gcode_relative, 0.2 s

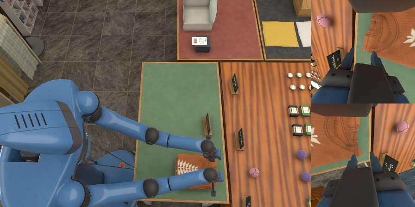R 779 -57 137, 32 5 -95, 94 13 32, 41. L 774 73 136, 33 -3 -95, -94 7 -33, 52. Base. Camera 500 -308 1699, -6 43 -90, 100 4 -5

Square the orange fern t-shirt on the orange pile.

T1 G91 G1 X-22.8 Y-13.0 Z24.3 A-0.2 B-1.0 C-1.0 S56.5
T2 G91 G1 X-21.1 Y9.4 Z24.4 A0.5 B-0.6 C-0.5 S56.6
